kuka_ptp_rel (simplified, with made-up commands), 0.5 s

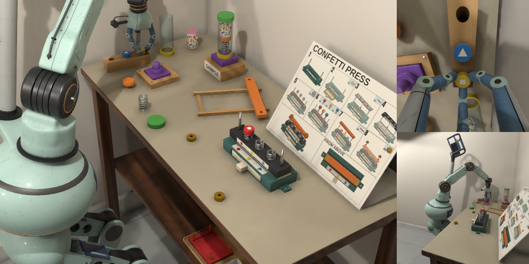R joints -42 38 78 -9 57 -7, 416 396 836, -1 0 -100, 60 80 -1, 25, tips 0 -21 146, 18 10 146, -17 10 146. Torso joints 174. Camera -411 -1371 1895, 42 69 -59, 86 -52 0

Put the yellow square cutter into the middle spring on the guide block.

PTP_REL {A1 -0.33, A2 -2.03, A3 -0.95, A4 0.23, A5 2.97, A6 -0.18}
GRIP(9.0)
SET_thumb({thumb_x 0.0, thumb_y 3.2, thumb_z -1.3})
SET_index({index_x -4.0, index_y -2.1, index_z -2.5})
SET_middle({middle_x 3.4, middle_y -1.9, middle_z -2.5})
